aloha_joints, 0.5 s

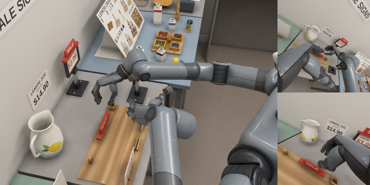R joints 66 20 -46 77 57 -59 33, 675 127 149, -8 35 -93, 85 52 12, 28, tips 17 24 123, 26 69 124, 6 69 124, -15 69 121. L joints -38 99 64 139 -97 50 -43, 441 142 320, 50 -79 -36, -70 -61 37, 96, tips 17 13 122, 29 -106 123, 6 -107 125, -18 -107 121. Torso joints 593. Camera 6 713 1059, 46 -55 -70, -77 -63 -1
[-0.659, 1.725, 1.118, 2.430, -1.698, 0.870, -0.750, 1.00, 0.017, 0.013, 0.122, 0.029, -0.106, 0.123, 0.006, -0.107, 0.125, -0.018, -0.107, 0.121, 1.146, 0.344, -0.807, 1.344, 1.002, -1.023, 0.571, 0.29, 0.017, 0.024, 0.123, 0.026, 0.069, 0.124, 0.006, 0.069, 0.124, -0.015, 0.069, 0.121, 0.593]

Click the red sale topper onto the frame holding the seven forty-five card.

[-0.658, 1.725, 1.119, 2.429, -1.696, 0.870, -0.751, 1.00, 0.017, 0.013, 0.122, 0.029, -0.106, 0.123, 0.006, -0.107, 0.125, -0.018, -0.107, 0.121, 1.108, 0.333, -0.867, 1.308, 0.963, -0.947, 0.560, 0.30, 0.017, 0.024, 0.123, 0.025, 0.069, 0.124, 0.006, 0.069, 0.124, -0.014, 0.069, 0.121, 0.592]
